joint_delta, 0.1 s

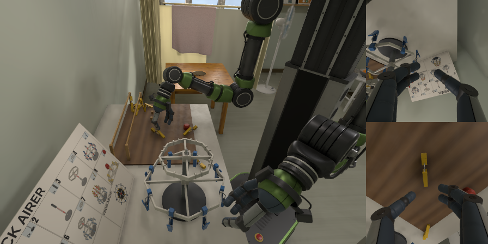R joints 32 -5 119 26 -85 141, 432 -385 89, -1 -1 -100, -98 -21 1, 44, tips 0 -32 146, 12 30 146, -12 30 146. L joints -1 12 120 2 -70 -144, 630 153 259, 42 -42 -81, 88 42 23, 28, tips 0 23 145, 12 -22 147, -12 -22 146. Torso joints 640. Base. Camera 869 262 662, -53 -61 -58, -77 64 3

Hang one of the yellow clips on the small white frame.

R520507461508537490499t500500500i500501500m500501500 L500500501500500500499t500500500i500499500m500501500 B500500500
